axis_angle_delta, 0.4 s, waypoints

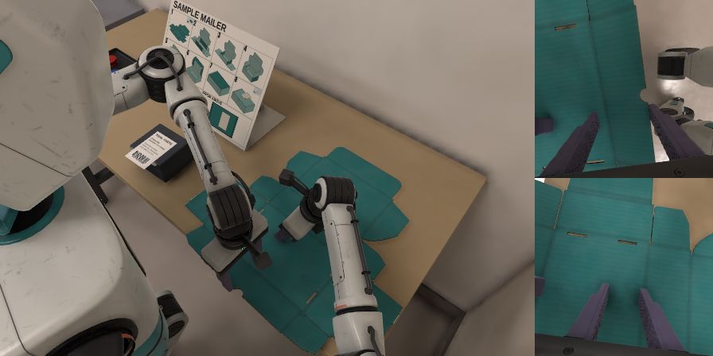R 466 -38 18, -5 38 -92, 99 15 1, 45. L 311 -64 37, 3 1 -100, -99 -15 -3, 76. Base. Camera 144 -365 790, 39 49 -78, 78 -62 0

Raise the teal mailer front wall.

right position: -0.6 -0.1 -1.6; rotation: -0.80 0.56 0.21 0.9; gripper: 4.6
left position: -1.4 -0.2 -1.1; rotation: 0.13 -0.99 0.03 7.2; gripper: 7.2
base: 0.0 0.0 0.0
